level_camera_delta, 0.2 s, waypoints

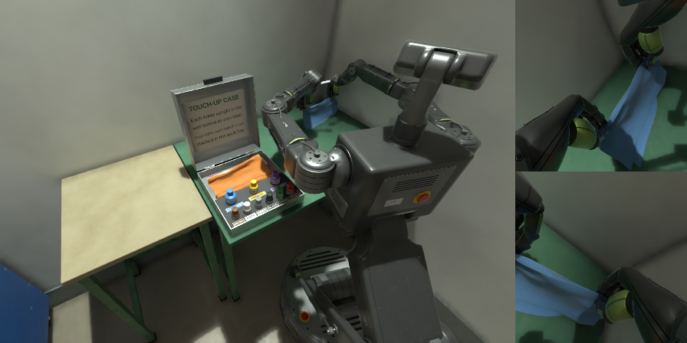R 392 609 1228, 3 100 2, -48 0 88, 0, tips 16 42 122, 21 57 125, 4 57 125, -12 54 122, -28 55 109. L 243 609 1130, 6 100 1, 13 0 -99, 0, tips 15 -44 123, 21 -57 126, 4 -55 125, -13 -51 121, -28 -53 109. Base. Camera 1497, 0 68 73, 100 1 0

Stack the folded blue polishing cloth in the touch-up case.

R497480499499499501499t501505498i500495498m500499499r500500500l500500500 L497480497499499500500t501495498i500507498m500501499r500499500l500501500 B500500500
